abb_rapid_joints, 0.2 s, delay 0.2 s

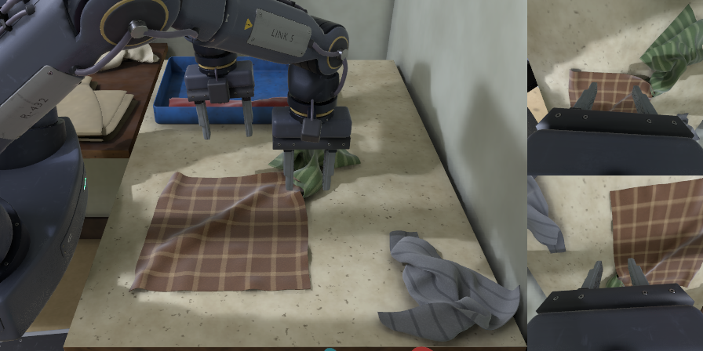R joints -11 53 14 77 -34 63 -44, 544 -47 107, 1 0 -100, -99 11 -1, 46. L joints -6 32 12 113 -39 44 -51, 429 120 107, 9 -2 -100, 99 -12 9, 65. Torso joints 489. Base. Camera 398 -712 611, 9 80 -59, 99 -11 0
T_ROB_R: MoveAbsJ [-11.1,52.6,14.1,76.9,-34.2,63.2,-44.2], vmax, fine, tool0;
T_ROB_R: g_MoveTo 46.2;
T_ROB_L: MoveAbsJ [-6.2,31.5,11.8,112.5,-39.2,43.9,-51.3], vmax, fine, tool0;
T_ROB_L: g_MoveTo 64.5;
Set_torso [489.4];
Set_base [0.0,0.0,0.0];

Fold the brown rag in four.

T_ROB_R: MoveAbsJ [-4.8,47.3,13.1,85.3,-34.9,58.5,-48.0], vmax, fine, tool0;
T_ROB_L: MoveAbsJ [-3.4,39.5,12.9,96.9,-35.8,52.3,-59.7], vmax, fine, tool0;
